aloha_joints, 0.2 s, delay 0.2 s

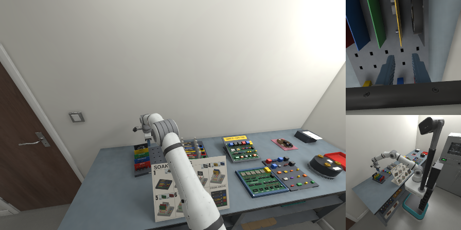R joints -18 56 60 0 64 -78, 728 221 142, 0 0 -100, 99 11 0, 29. Torso joints 583. Base. Camera 13 136 791, 86 -13 -49, -15 -99 0
[-0.319, 0.981, 1.046, 0.003, 1.111, -1.360, 0.26, 0.583, 0.000, 0.000, 0.000]

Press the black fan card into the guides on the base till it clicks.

[-0.400, 1.141, 0.739, 0.003, 1.252, -1.310, 0.26, 0.584, 0.000, 0.000, 0.000]
